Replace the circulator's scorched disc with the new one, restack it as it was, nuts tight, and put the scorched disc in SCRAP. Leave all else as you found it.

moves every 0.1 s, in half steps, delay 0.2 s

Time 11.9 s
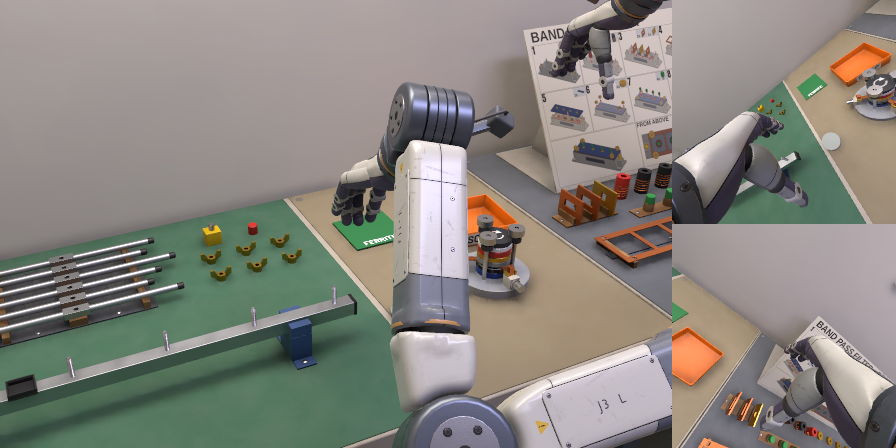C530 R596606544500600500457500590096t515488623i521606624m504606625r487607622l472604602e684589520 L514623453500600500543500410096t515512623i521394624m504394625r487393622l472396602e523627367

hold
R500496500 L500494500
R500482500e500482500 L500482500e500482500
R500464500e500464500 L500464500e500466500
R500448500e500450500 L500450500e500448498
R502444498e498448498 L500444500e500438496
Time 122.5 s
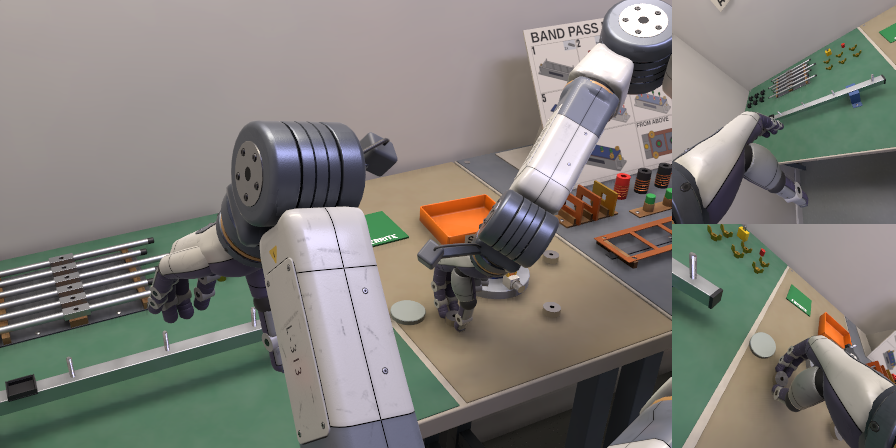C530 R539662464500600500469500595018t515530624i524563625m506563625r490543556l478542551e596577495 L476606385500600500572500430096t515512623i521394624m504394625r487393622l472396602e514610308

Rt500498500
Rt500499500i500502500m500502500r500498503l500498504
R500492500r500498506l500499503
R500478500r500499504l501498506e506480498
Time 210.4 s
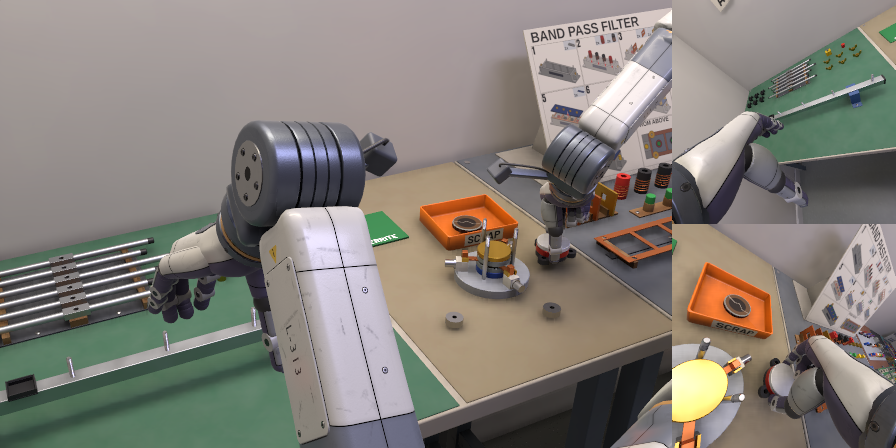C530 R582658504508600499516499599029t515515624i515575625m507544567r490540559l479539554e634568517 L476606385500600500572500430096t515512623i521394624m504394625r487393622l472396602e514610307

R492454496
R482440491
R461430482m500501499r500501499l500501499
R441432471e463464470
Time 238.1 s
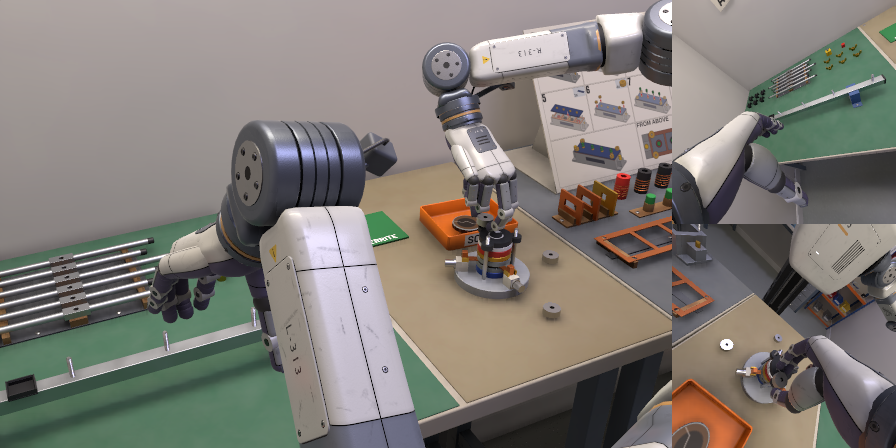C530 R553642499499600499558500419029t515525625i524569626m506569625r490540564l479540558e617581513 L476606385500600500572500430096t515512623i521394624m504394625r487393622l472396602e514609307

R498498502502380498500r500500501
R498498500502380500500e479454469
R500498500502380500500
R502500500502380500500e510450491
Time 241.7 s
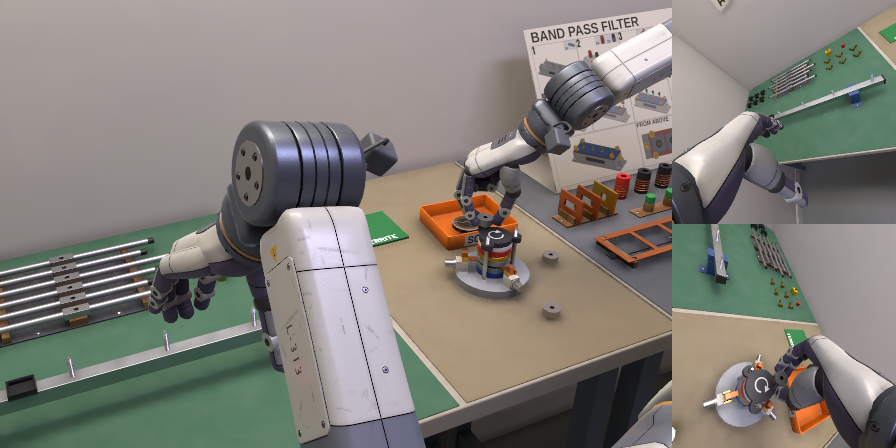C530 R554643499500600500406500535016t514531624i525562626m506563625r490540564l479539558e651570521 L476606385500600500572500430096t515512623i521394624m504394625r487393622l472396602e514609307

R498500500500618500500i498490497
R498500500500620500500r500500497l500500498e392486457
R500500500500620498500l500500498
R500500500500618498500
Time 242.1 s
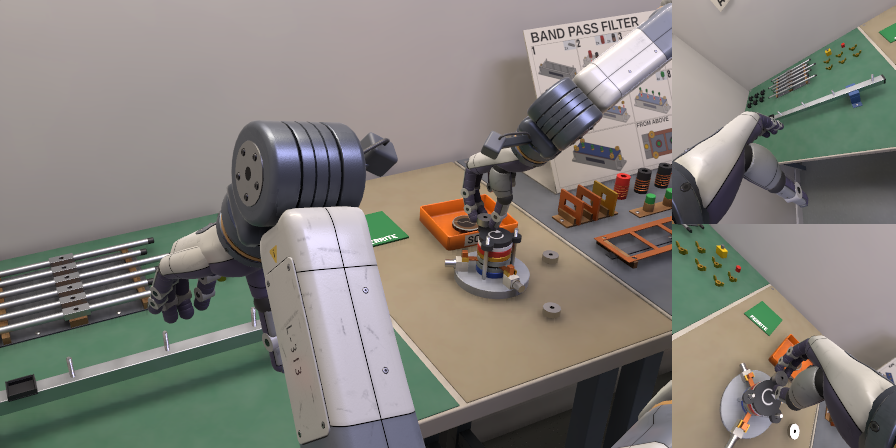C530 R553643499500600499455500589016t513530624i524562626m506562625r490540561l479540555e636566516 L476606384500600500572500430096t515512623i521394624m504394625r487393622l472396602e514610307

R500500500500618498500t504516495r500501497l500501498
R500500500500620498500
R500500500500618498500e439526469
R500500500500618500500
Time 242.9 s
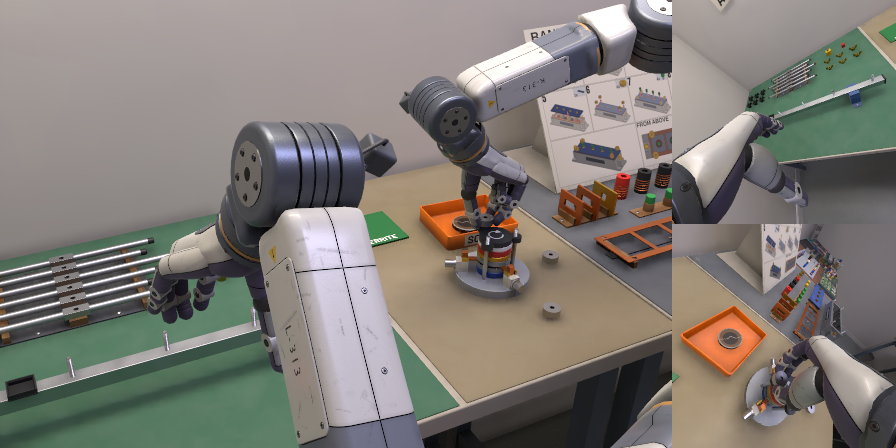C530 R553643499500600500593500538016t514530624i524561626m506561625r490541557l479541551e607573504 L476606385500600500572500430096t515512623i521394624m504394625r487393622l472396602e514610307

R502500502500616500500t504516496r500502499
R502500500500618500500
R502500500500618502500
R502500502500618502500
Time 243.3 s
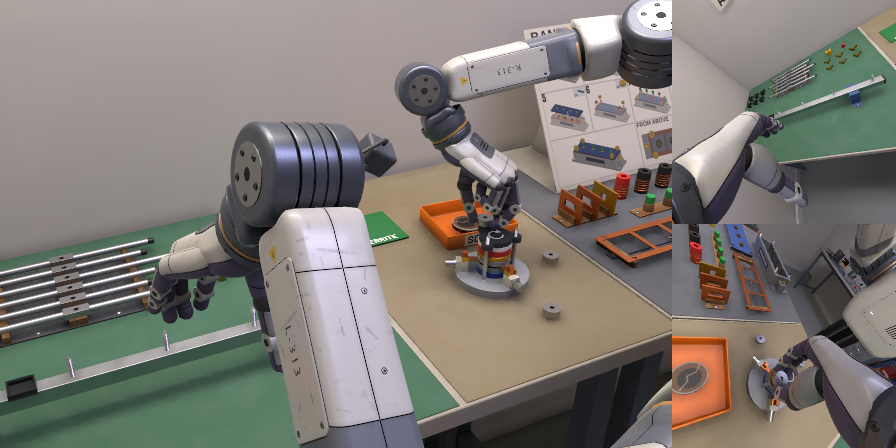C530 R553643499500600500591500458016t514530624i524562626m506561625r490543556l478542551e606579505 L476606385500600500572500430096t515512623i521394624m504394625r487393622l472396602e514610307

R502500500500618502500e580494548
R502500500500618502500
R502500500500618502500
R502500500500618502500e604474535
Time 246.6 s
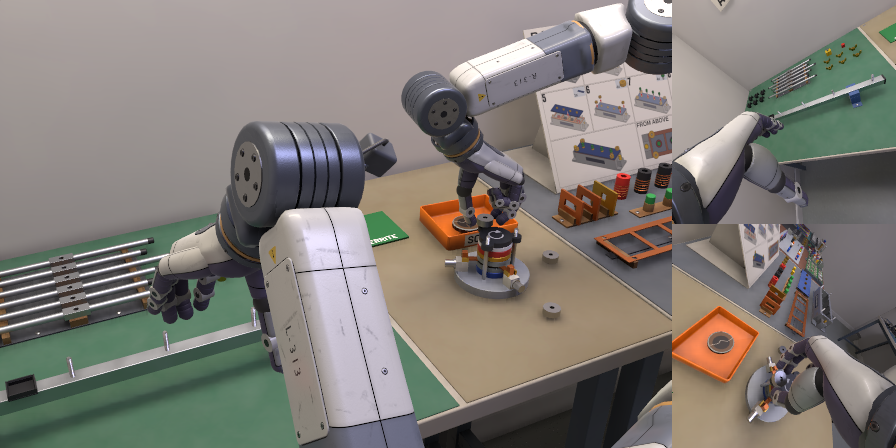C530 R553642499499600499591501541029t515525624i524569625m506569625r490540566l478540559e606572503 L476606384500600500572500430096t515512623i521394624m504394625r487393622l472396602e514610307

R500500500500382500500
R500500500500382500500
R500500500500382500500
R502498500500382500500
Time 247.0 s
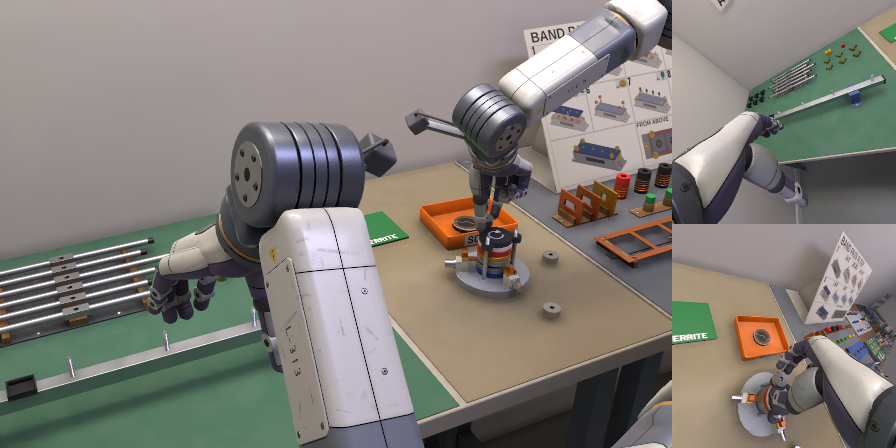C530 R553642499500600500532500595029t515525624i524569625m506569625r490540566l479539560e615565507 L476606384500600500572500430096t515512623i521394624m504394625r487393622l472396602e514610307

R502500500500384500500
R502500500500384500500
R500502502500388500500
R500502502500392500500
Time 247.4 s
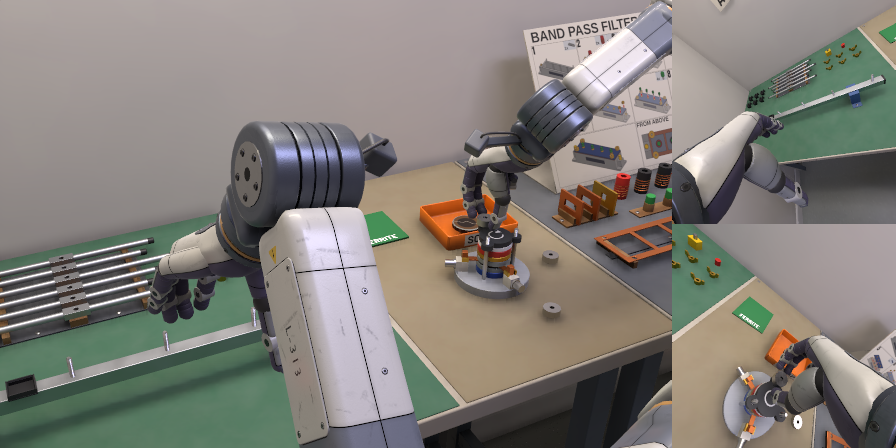C530 R553642498501600500452500588029t515525624i524569625m506569625r490540566l479539560e633565515 L476606385500600500572500430096t515512623i521394624m504394625r487393622l472396602e514610307

R500502502498404502500
R498502504498420502500e546516510
R498502504498450502500
R498500502500478502500
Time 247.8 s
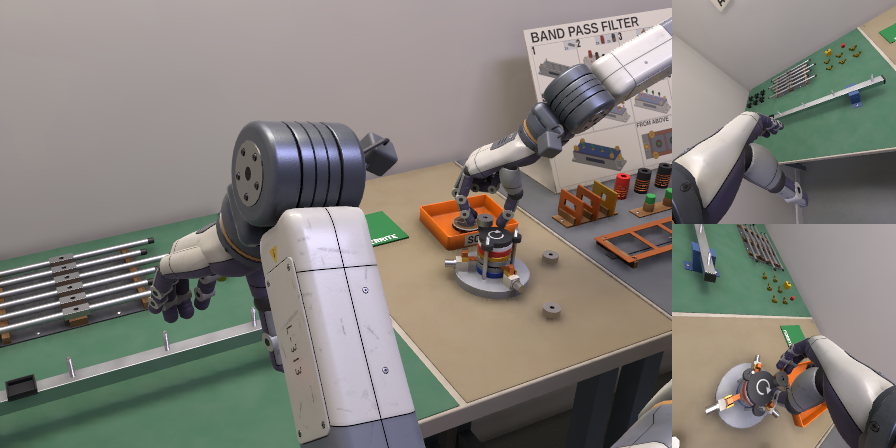C530 R553643498501600501407501538029t515525624i524569625m506569625r490540566l479539560e650570521 L476606385500600500572500430096t515512623i521394624m504394625r487393622l472396602e514610307

hold
hold
Rt500502500i500497500m500497500
R500500502498502498500t500503500i500496500m500495500
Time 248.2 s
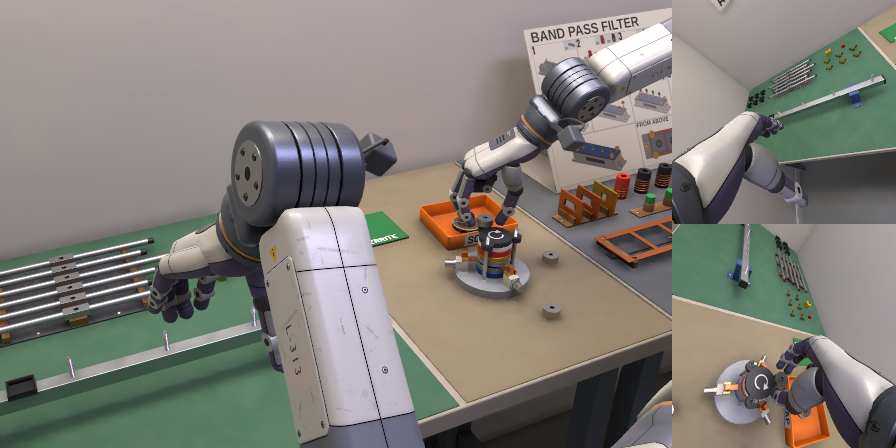C530 R553643499500600501400499508029t515525624i524569625m506569625r490540566l479539560e653571521 L476606385500600500572500430096t515512623i521394624m504394625r487393622l472396602e514609307

R500500502498504498500m500495500
Rt500503500i500496500m500495500
R500500500502502500500t500503500i500496500m500495500
R500500500502504500500t500500501i500496500m500495500
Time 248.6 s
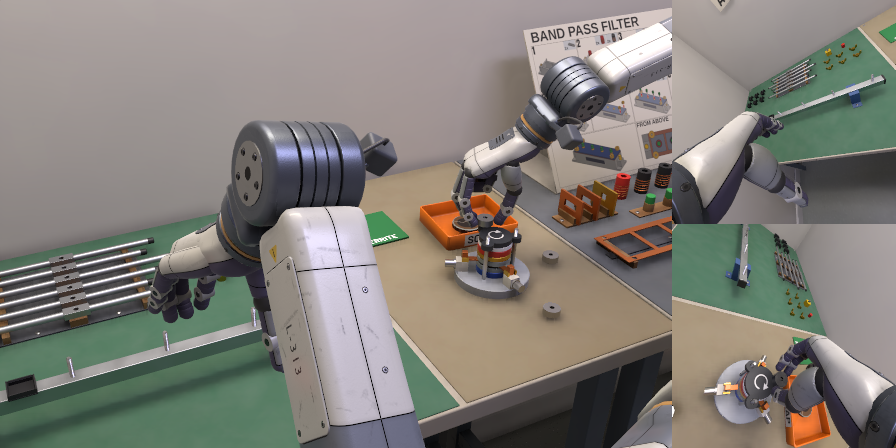C530 R553643499500600500401500510022t515527624i524565625m506564625r490540566l479539560e653571521 L476606385500600500572500430096t515512623i521394624m504394625r487393622l472396602e514609307

R500502500500514500500t500498500i500495500m500500499
R502502500500526500500t500504499i499499500m500498499r500500499
R502502500500550500500t501511497i499497499m500496498r500500497l500500498
R502500500500574500500t501515496i498495497m500492497l501500497
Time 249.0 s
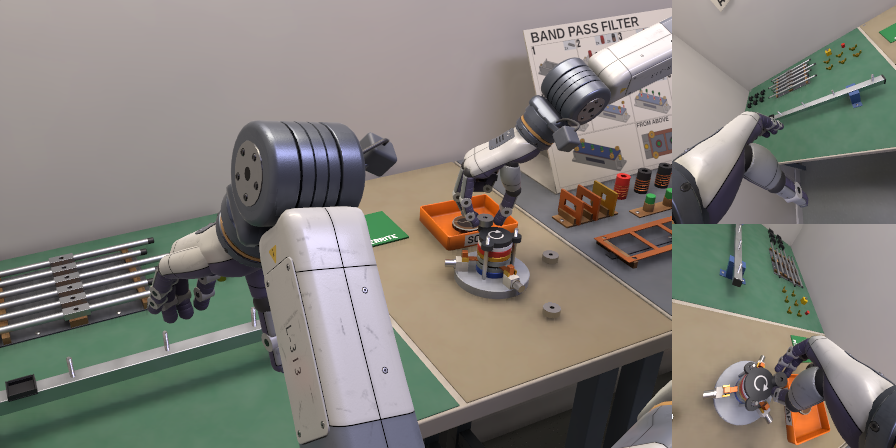C530 R553643499500600500401500514020t515527625i524562626m506562626r490540566l479539560e653571521 L476606385500600500572500430096t515512623i521394624m504394625r487393622l472396602e514609307

R500500500500596500500t501510497m500493497r500500497e431476481
R498500500500608500500t501507498i499495498r500500497l501501497
R498498500500616500500m499494498r500500497
R500498500500618500500t501509498r500500497l501500498e396486459
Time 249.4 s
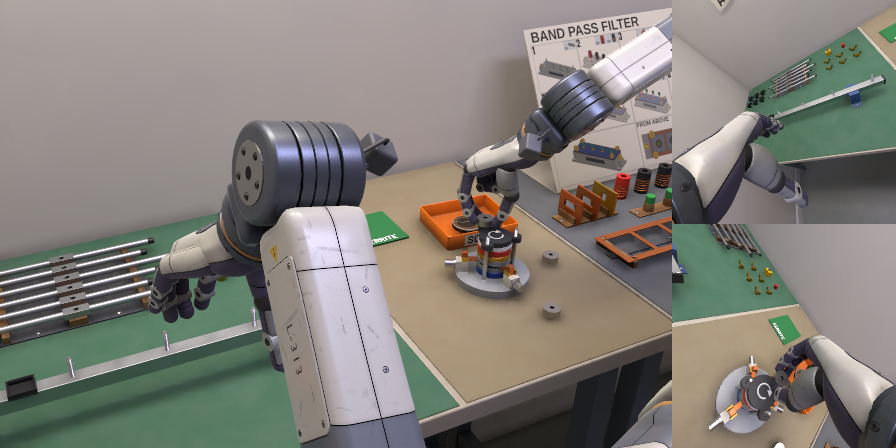C530 R553643499501600500424501565017t515529624i524562625m507562625r490540563l479539557e645568519 L476606385500600500572500430096t515512623i521394624m504394625r487393622l472396602e514609307

R500500500500618500500t501511498i499495499m499494498r500500497l500500498
R500500500500618500500t502513497m500493497l500500498
R500500500500618498500r500501497l500500498
R500500500500618498500t502514496i499494498m500492497l500501498e428520462
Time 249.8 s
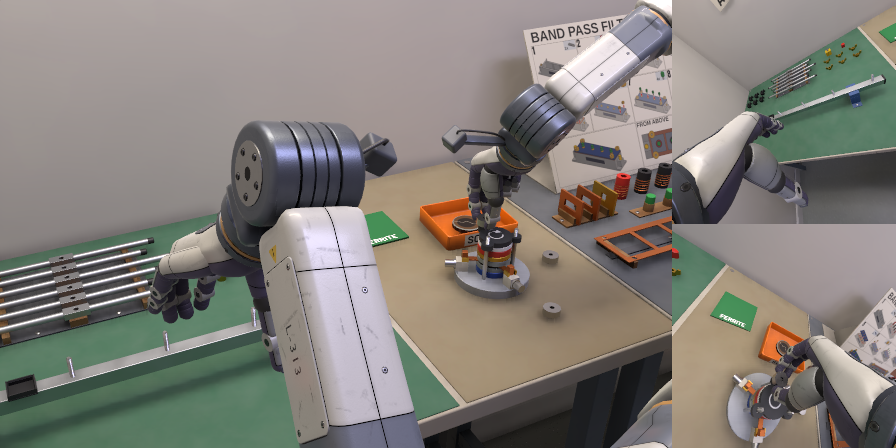C530 R553643499500600499495501600017t514529624i524561625m506561625r490540559l479540554e625565512 L476606385500600500572500430096t515512623i521394624m504394625r487393622l472396602e514610307

R500500500500616498500
R500500500500616500500
R500500500500618500500r499501499l500501499
R500500500500618500500
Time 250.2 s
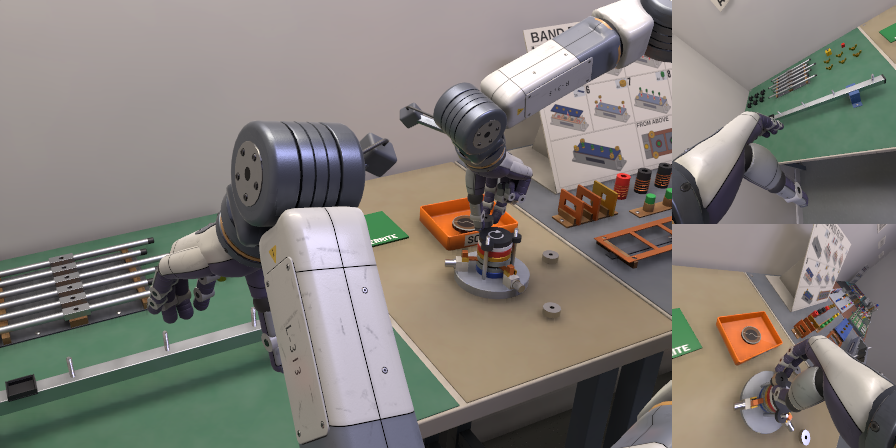C530 R553643499500600500570500572017t515529624i524561625m507561625r491541557l479541552e611569505 L476606385500600500572500430096t515512623i521394624m504394625r487393622l472396602e514609307

R500500502500616500500
R500500502500616500500r500502499e500526508
R500500502500616500500
R500500500500618500500
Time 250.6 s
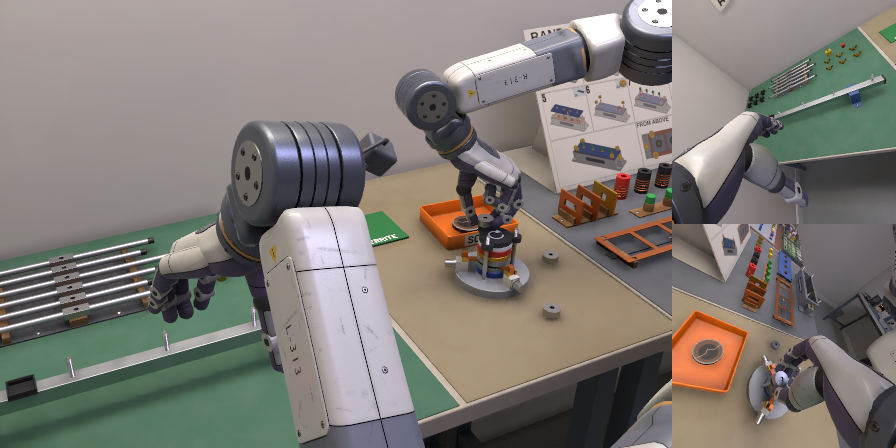C530 R553643499500600500600500498017t515529624i524561625m507561625r490542556l478541551e605577504 L476606385500600500572500430096t515512623i521394624m504394625r487393622l472396602e514609307

R500500502500618500500
R500500502500618502500
R502500502500618502500e580490548
R502500502500618500500
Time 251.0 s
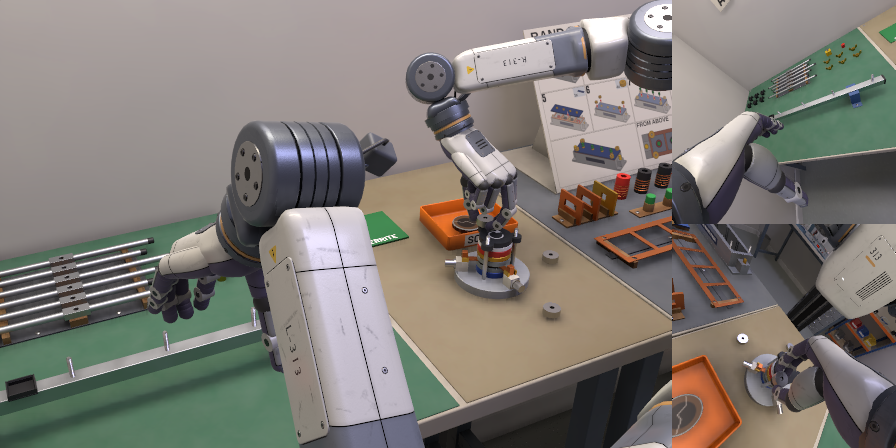C530 R553643499500600500567500426017t515529624i524562625m507562625r490543556l478541551e610581509 L476606385500600500572500430096t515512623i521394624m504394625r487393622l472396602e514610307

R502500500500618500500
R500500500500618500500
R502500502502616502500
R502500500502614502500
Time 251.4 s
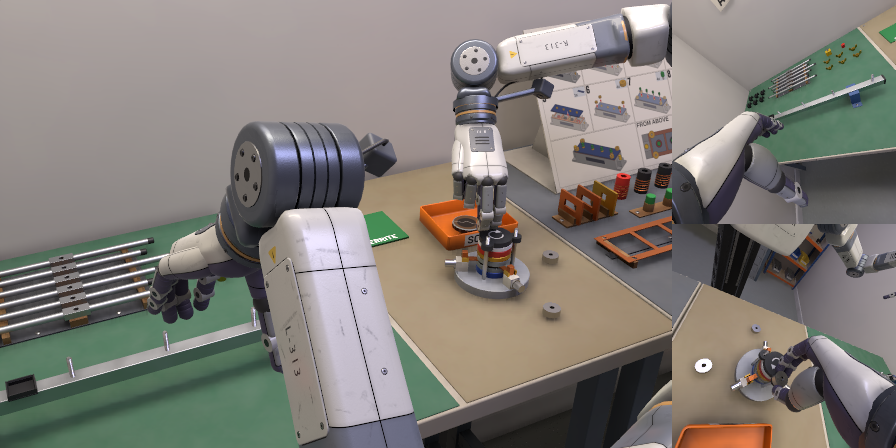C530 R553643499501600500491500400017t515529624i524562625m506561625r490543556l478541551e627579518 L476606385500600500572500430096t515512623i521394624m504394625r487393622l472396602e514610307

R502500500500600502500e572442498
R502500500500580502500
R502500500502546502500
R502498500502518502500
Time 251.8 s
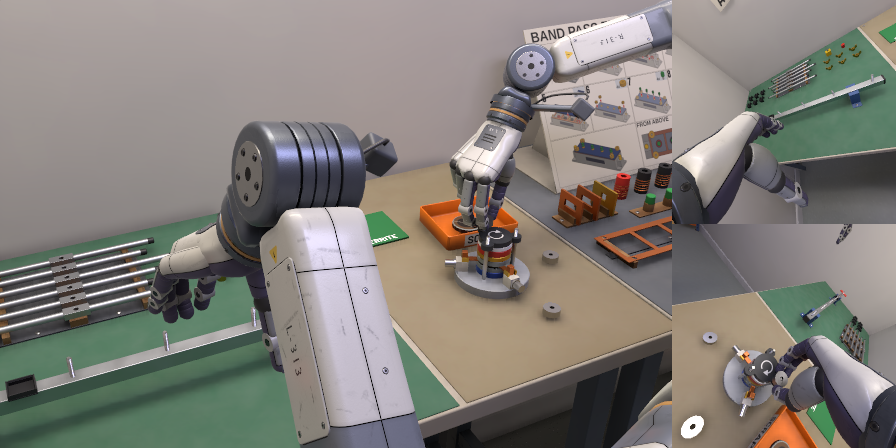C530 R553643499501600500427500432017t515529624i524562625m506561625r490543556l478541551e644570520 L476606385500600500572500430096t515512623i521394624m504394625r487393622l472396602e514610307

Rt501508498i500496499m499493497
hold
hold
Rt500504499i499498499m500496498
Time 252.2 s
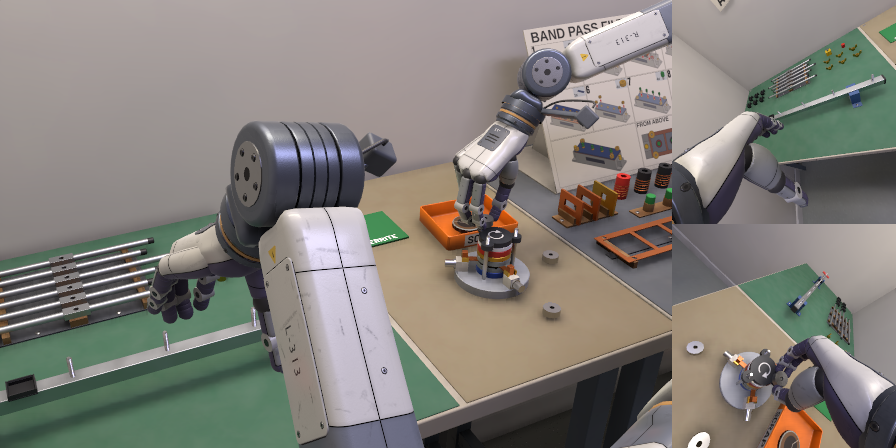C530 R553643499500600500418500443017t515529624i524562625m506562625r490543556l478541551e647565519 L476606385500600500572500430096t515512623i521394624m504394625r487393622l472396602e514610307

R500498500t500501500i499500500m501500500
Rt500498500i500502500m501502500
Rt500496500i500504500m500504500
Rt500496500i500504500m500504500
Rt500498500
Ri500502500m500503500r500498504l500500503
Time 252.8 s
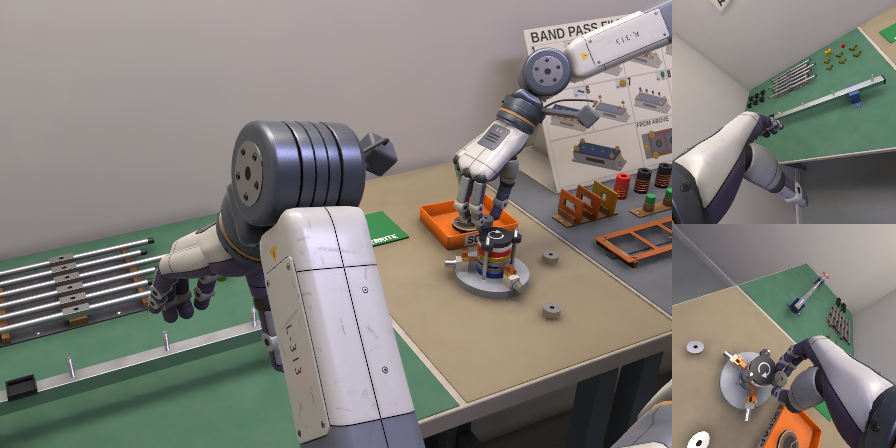C530 R553643499500600500418500443023t515526624i524565625m506565626r490543556l478541551e647565519 L476606385500600500572500430096t515512623i521394624m504394625r487393622l472396602e514610307

R500488500r500499503l500499503
R500466500i500501500r500498507l501498506
R504442496500490500500r500499504l500499503
R509426488500472500500i500501500r500500504l500500503
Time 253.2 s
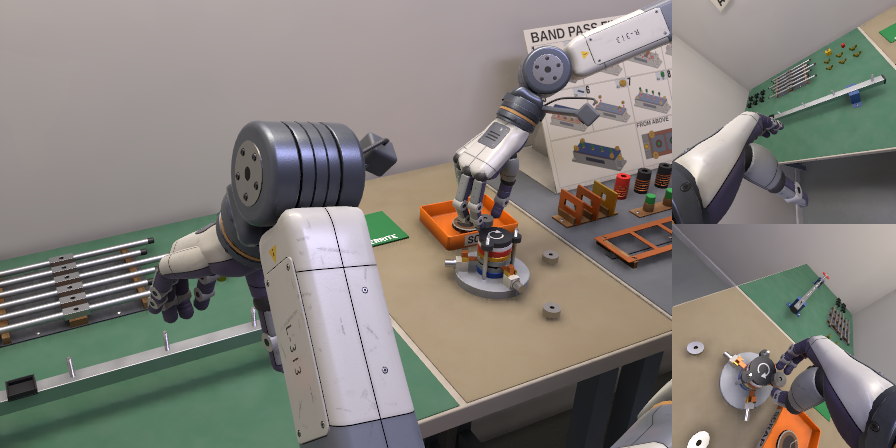C530 R553641499500600500418500443028t515525624i524567625m506568626r490542559l478541554e647564518 L476606385500600500572500430096t515512623i521394624m504394625r487393622l472396602e514610307

R515436479500444500500r500500502l500500502
R522468469500414498500r500500502
R526502463500394498500r500500502
R526518459498384498500r500500502l501500501
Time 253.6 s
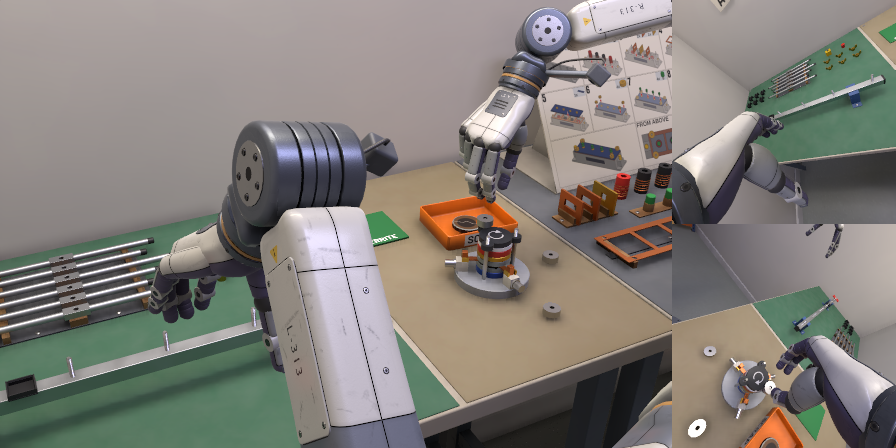C530 R556628496499600501436500423028t515525624i524568625m506568626r490541563l478540558e649563518 L476606384500600500572500430096t515512623i521394624m504394625r487393622l472396602e514610307

R528526457498384498500r500499501
R528526455500384498500r500499501
R530526457500384500500l500499501e421512476
R530526457500386498500
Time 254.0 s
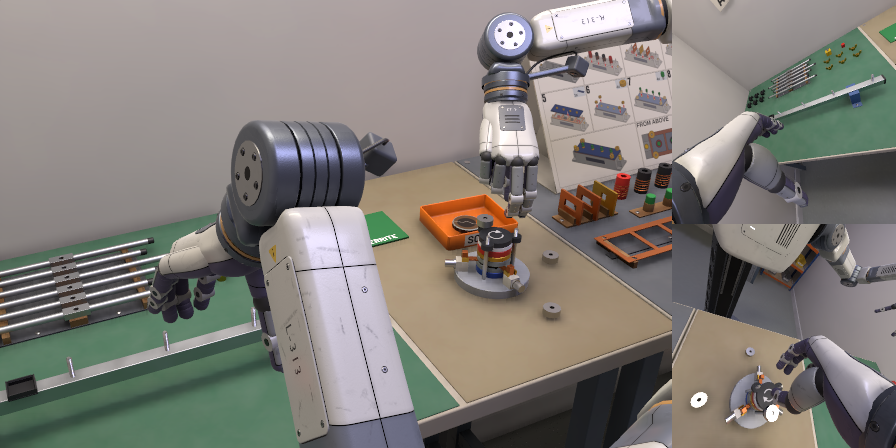C530 R561632488500600500509500400028t515525624i524569625m506568626r490541565l479540559e636571518 L476606385500600500572500430096t515512623i521394624m504394625r487393622l472396602e514610307

R530528457500386498500
R528528457500386498500
R528530457500386498500
R528532457502386500500e450480461
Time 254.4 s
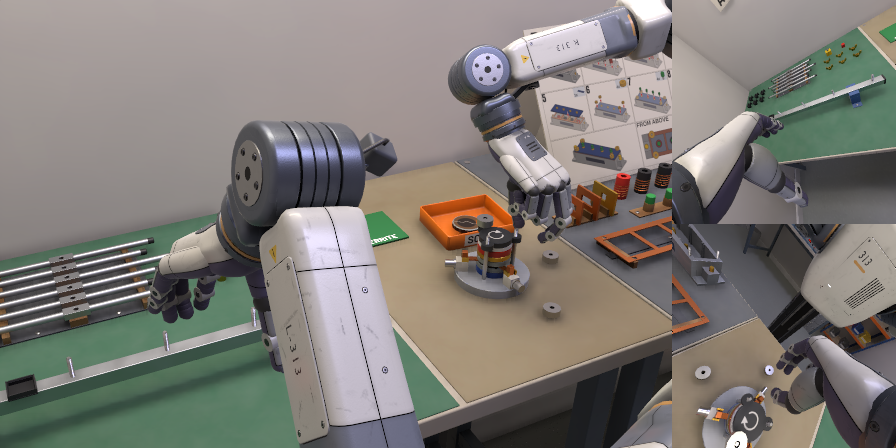C530 R567637479499600500577500437028t515525624i524569625m506568626r490540566l479539560e622573514 L476606385500600500572500430096t515512623i521394624m504394625r487393622l472396602e514609307

R528546461502394500500e456476462
R524566467500410500500e459496470
R517574477498440498500e469524486
R508568490500470498500
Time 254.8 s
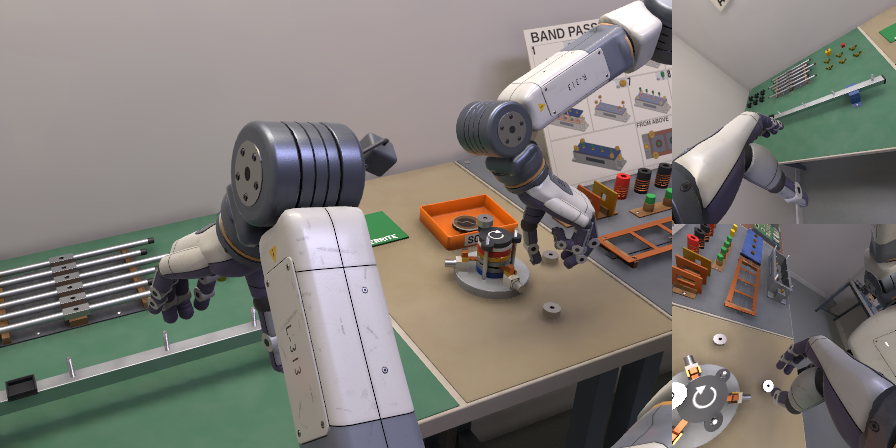C530 R573645471499600501600501508028t515525624i524569625m506568626r490540566l479539560e612571507 L476606384500600500572500430096t515512623i521394624m504394625r487393622l472396602e514609307

R502546498500492500500
R500522500
hold
hold
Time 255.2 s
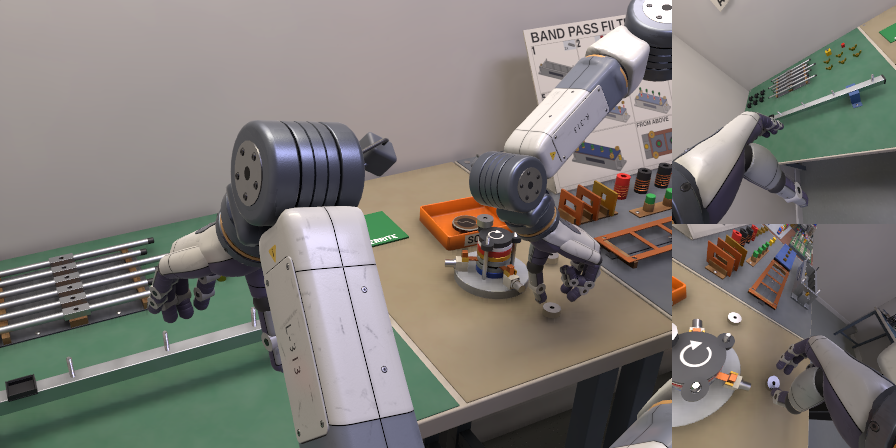C530 R574657469500600500596500528028t515525624i524569625m506568626r490540566l479539560e607576505 L476606385500600500572500430096t515512623i521394624m504394625r487393622l472396602e514610307

hold
R498508500
R496516500
R496518498
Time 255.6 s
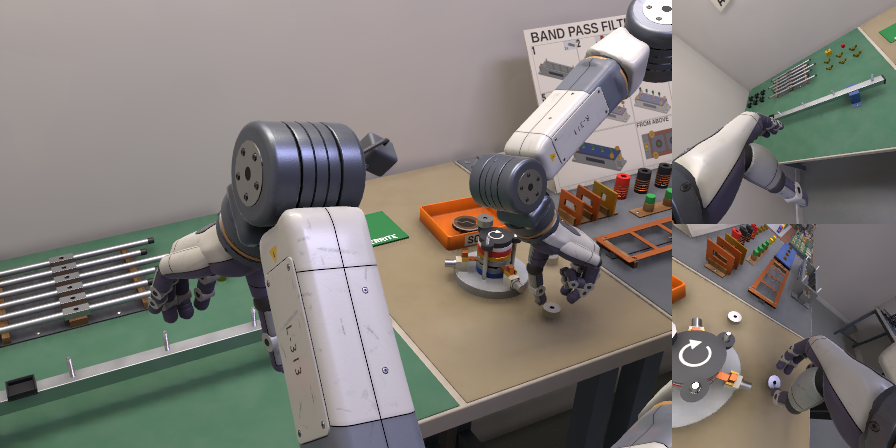C530 R574657469500600500596500528028t515525624i524569625m506568626r490540566l479539560e607577505 L476606385500600500572500430096t515512623i521394624m504394625r487393622l472396602e514610307

R498518500
R500518500
R502516500
R500510500
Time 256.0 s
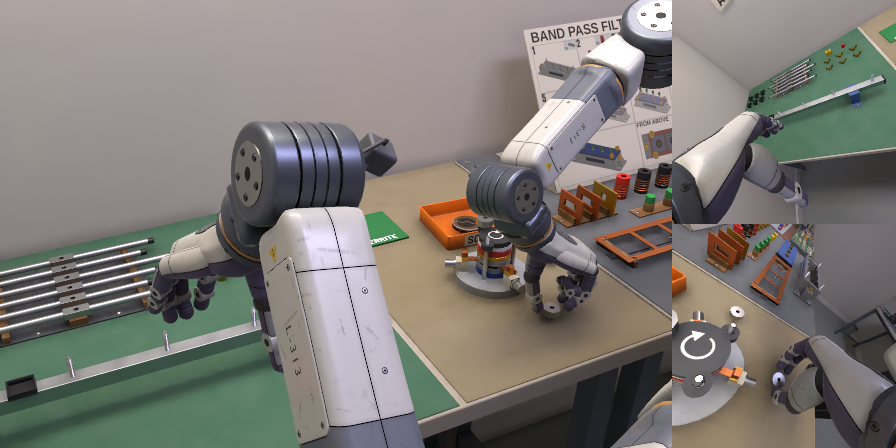C530 R574661469500600500596500527028t515525624i524569625m506568626r490540566l479539560e606579505 L476606385500600500572500430096t515512623i521394624m504394625r487393622l472396602e514610307

hold
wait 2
Rt500504500i500496500m500494499
hold
Rt500504500i500496500m500495500
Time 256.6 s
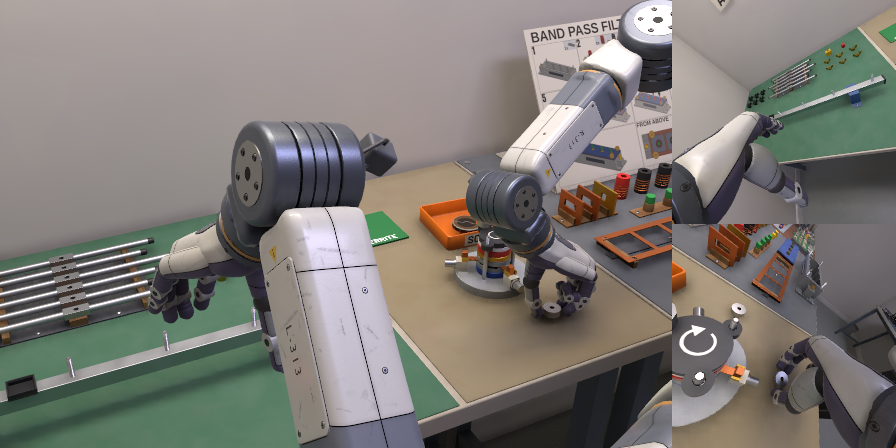C530 R574662469500600500596500528028t515525624i524569625m506568626r490540566l479539560e605580505 L476606385500600500572500430096t515512623i521394624m504394625r487393622l472396602e514610307

Rt500504500i500495500m500496500
Rt500499500m500501500
Ri500495500
Rt501504499i499499499m500498499
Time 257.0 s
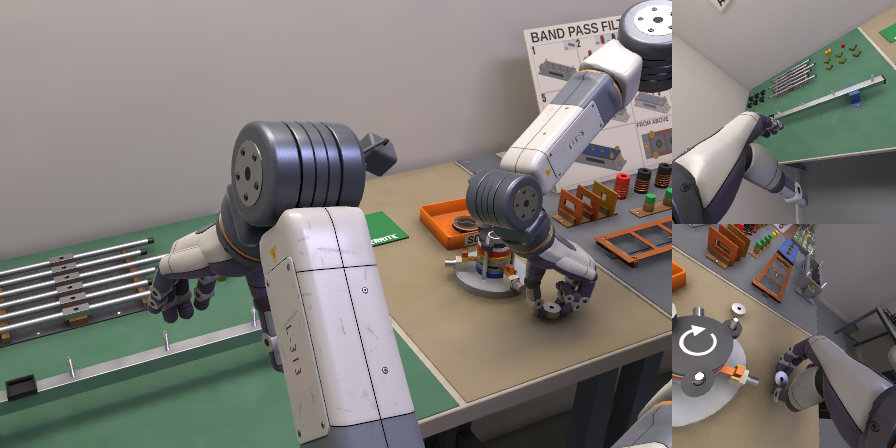C530 R574662469500600500596500528020t515528624i524564625m506563625r490540566l479539560e605580505 L476606385500600500572500430096t515512623i521394624m504394625r487393622l472396602e514610307

Rt501511498i499498499m500495499r500500498l500501498
Ri499499499r500500497l501500497
Rt501507498l501501497
Rt501507498i499496499m500495498r500500497l501501497
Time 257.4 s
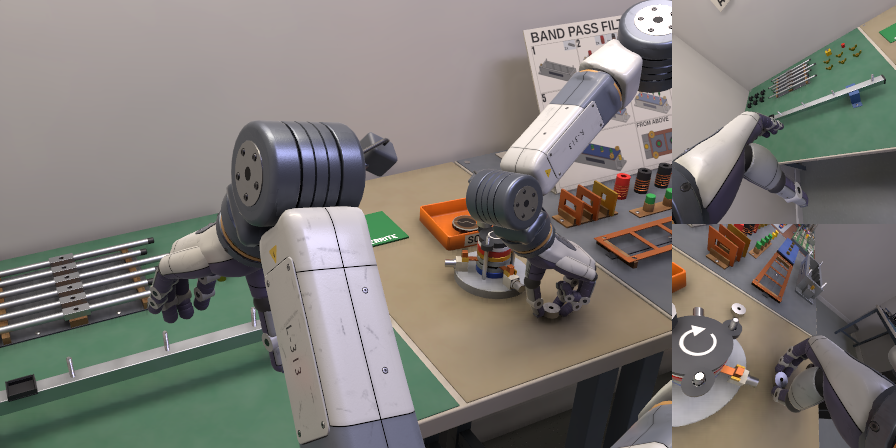C530 R574662469500600500596500528019t515529624i524563625m506562625r490540566l479539559e605580505 L476606385500600500572500430096t515512623i521394624m504394625r487393622l472396602e514610307

Rt501509498i499495499r500500497
Rl500500498
Rm499495498r500500497l500500498
Rt500510497l500500498
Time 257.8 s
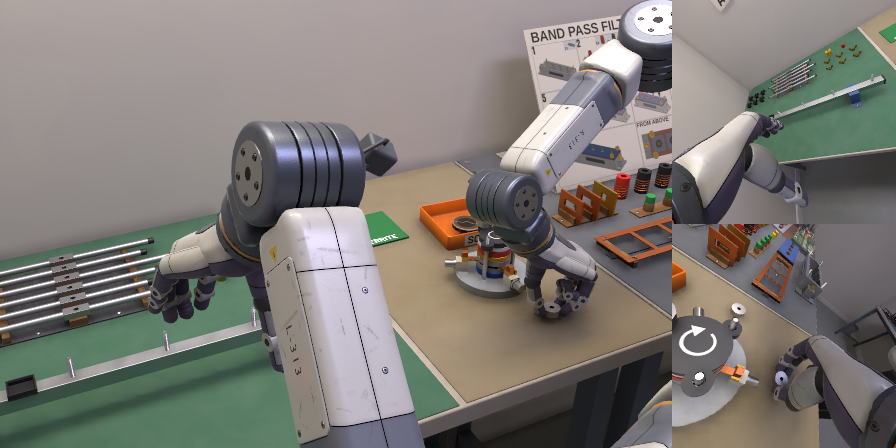C530 R574662469500600500596500527018t515530624i523563625m507562625r490540562l479540555e605580505 L476606385500600500572500430096t515512623i521394624m504394625r487393622l472396602e514610307

R500498500t500511497i499495498r500501497l500501498
R500484500l500501498
R500466502500494500500i499494498m500494498
R498444508500472500500r499501498l500501498
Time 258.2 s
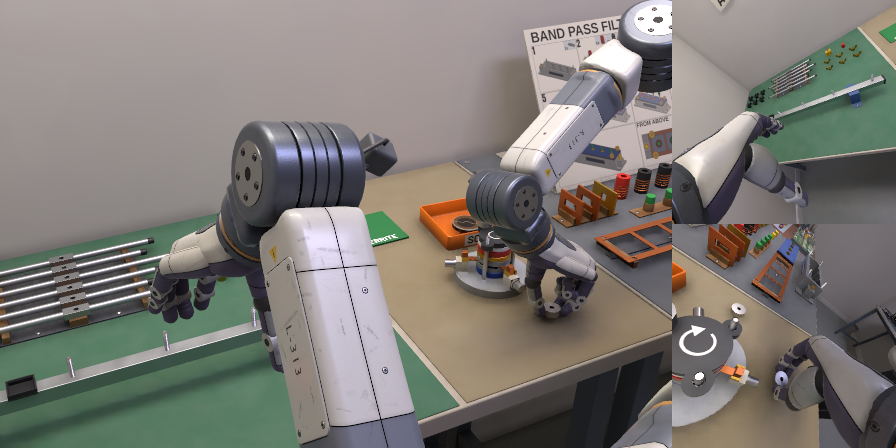C530 R574662469500600500596500527017t515530624i523563625m506562625r490540559l479540553e605580505 L476606385500600500572500430096t515512623i521394624m504394625r487393622l472396602e514610307

R493430516500446500500t500511497
R491434522500420500500
R489446527500404500500t500512496r500502499
R487458529500394498500t501513496i500493498m500493497e532440498
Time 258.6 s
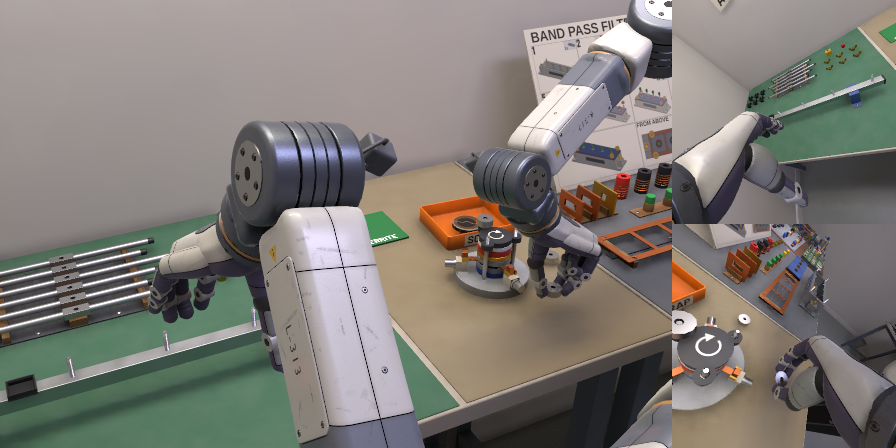C530 R573652471500600500589500545017t515530624i523563625m506562625r490541556l478542551e608574505 L476606385500600500572500430096t515512623i521394624m504394625r487393622l472396602e514610307

R487464529500394500500e546430498
R489466529502394500500e562442511
R489468529502394500500e579466528
R487468529500392500500e596490543
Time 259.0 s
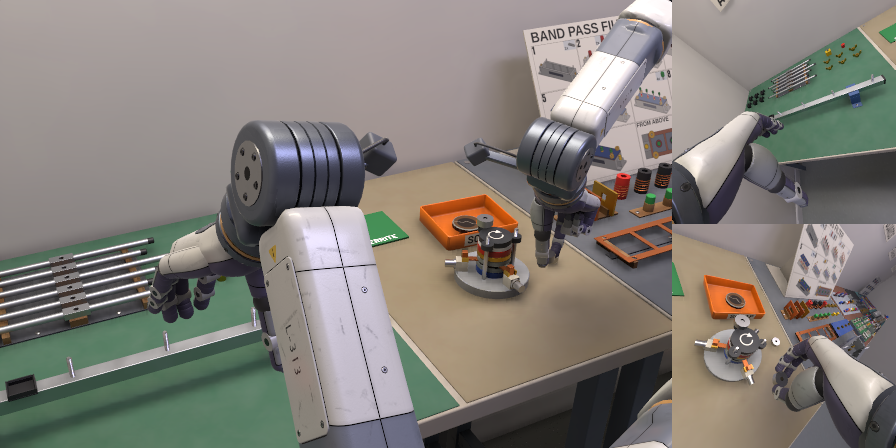C530 R570643476500600499540501592017t515530624i524562625m506562625r490543556l478542551e614562505 L476606385500600500572500430096t515512623i521394624m504394625r487393622l472396602e514610307

R487468529500392500500e612510554
R488466531500392500500
R488468531500394500500
R489472529500398500500
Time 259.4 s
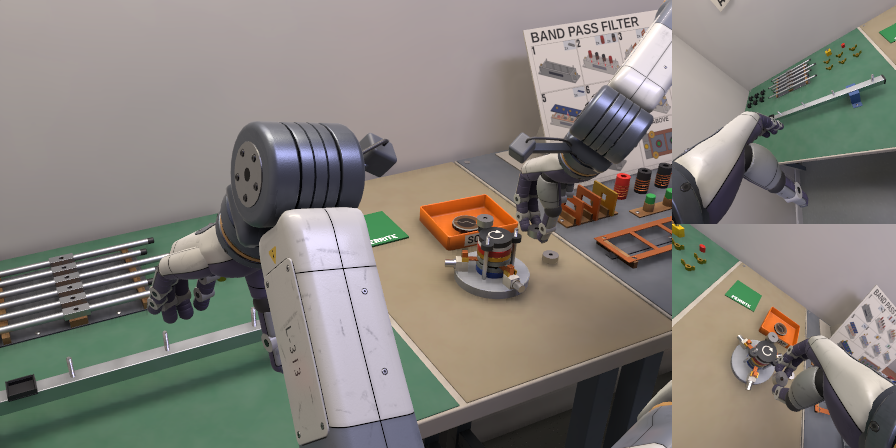C530 R568636482500600500466501594016t515530624i525562625m506562625r490543556l478542551e633559512 L476606385500600500572500430096t515512623i521394624m504394625r487393622l472396602e514610307

R489478527500400502500e607538525
R489498527500406502500e583542518
R489520525500414502500
R491540518498440500500
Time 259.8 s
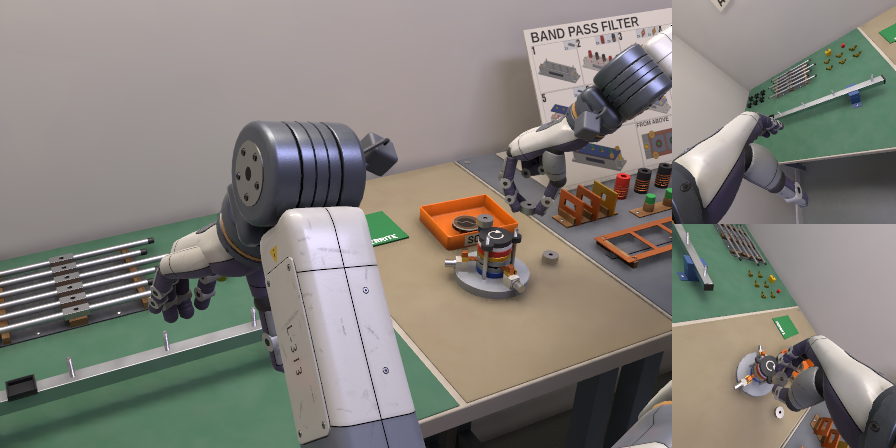C530 R566631488501600501413501548016t515530624i525562625m506562625r490543556l478542551e656565520 L476606385500600500572500430096t515512623i521394624m504394625r487393622l472396602e514610307

R496544510498472500500
R500534502
hold
R500504500500500502500
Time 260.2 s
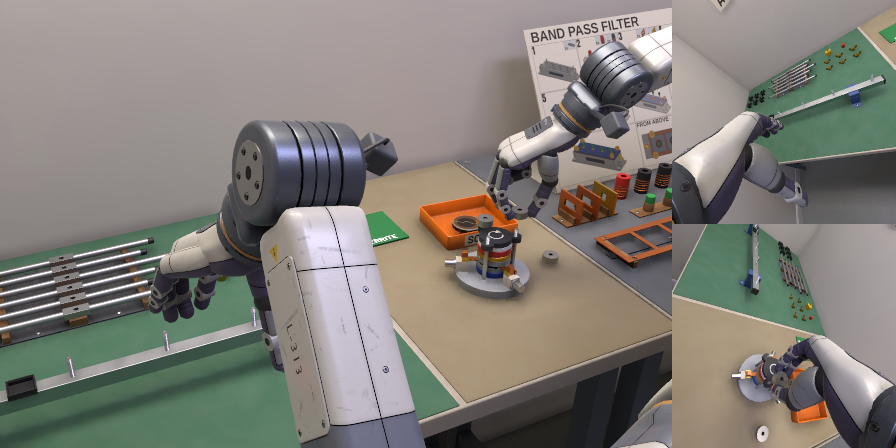C530 R564637492500600501400500508016t515530624i525562625m506562625r490543556l478542551e663573522 L476606385500600500572500430096t515512623i521394624m504394625r487393622l472396602e514610307

R500500500
hold
hold
R498504500500500498500
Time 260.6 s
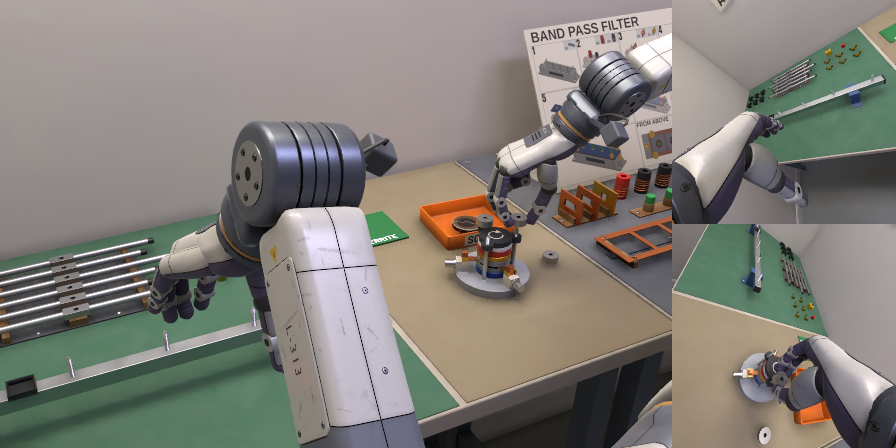C530 R564639492499600500400499507016t515530624i525562625m506562625r490543556l478542551e664575523 L476606385500600500572500430096t515512623i521394624m504394625r487393622l472396602e514610307

R498508500
R498512500
R500512500
R500512500
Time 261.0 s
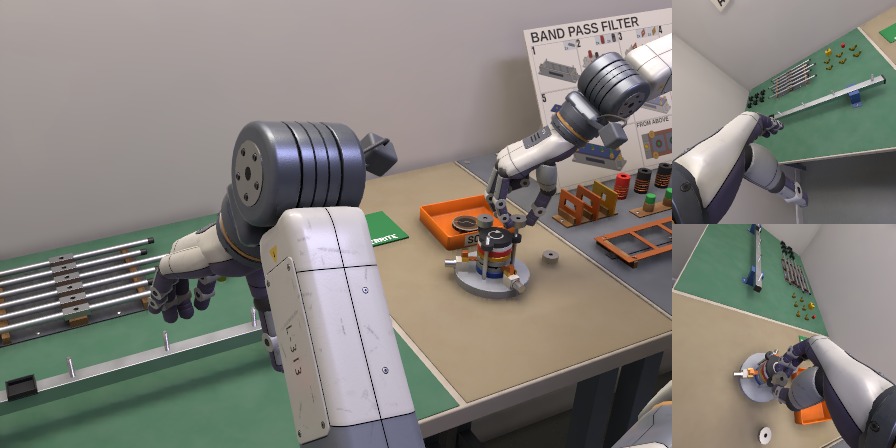C530 R564639492500600500400500507016t515530624i525562625m506562625r490543556l478542551e663575523 L476606385500600500572500430096t515512623i521394624m504394625r487393622l472396602e514610307

R500512500
R500510500498500500500
hold
hold
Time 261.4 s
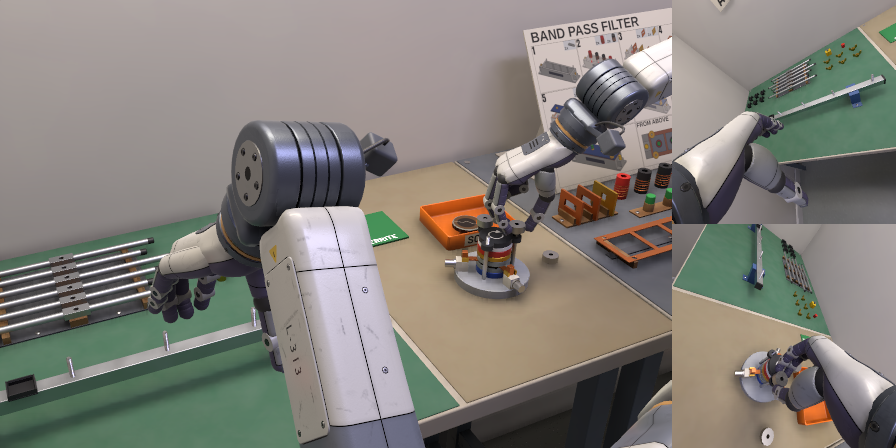C530 R564641492500600500400500507016t515530624i525562625m506562625r490543556l478542551e662576523 L476606385500600500572500430096t515512623i521394624m504394625r487393622l472396602e514610307

R500500500500528500500
R500502500500558500500
R500502498500584500500e444478493
R500502498500598500500
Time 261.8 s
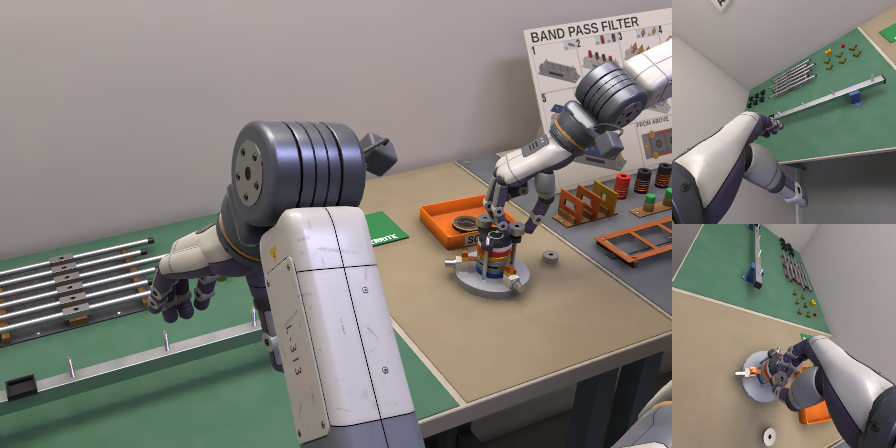C530 R564642492500600499401500513016t515530624i525562625m506562625r490543556l478542551e662576523 L476606385500600500572500430096t515512623i521394624m504394625r487393622l472396602e514610307

R498502500500610498500
R498502500500614498500
R498500500502614498500e384480466
R500500500502614498500
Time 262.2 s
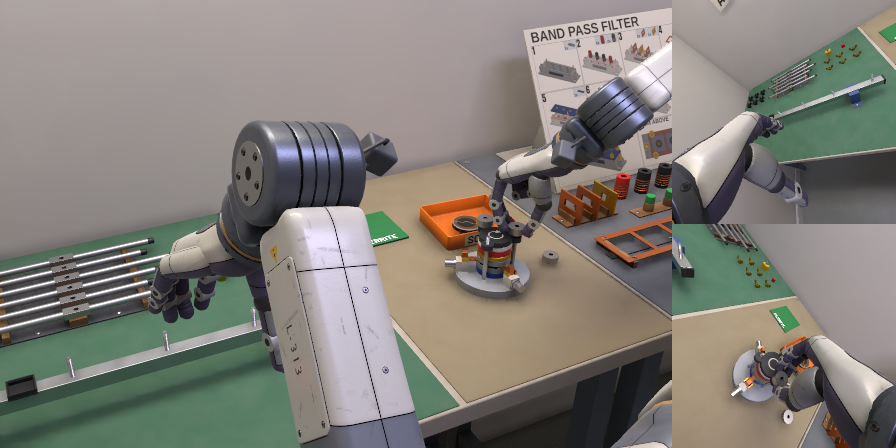C530 R564642492500600499429501570016t514530624i525562625m506562625r490543556l478542551e648572521 L476606385500600500572500430096t515512623i521394624m504394625r487393622l472396602e514610307

R500502500500616498500e400484455
R500502500500616498500e411468446
R500500500500614498500e425462444
R500500500500614498500e439466447
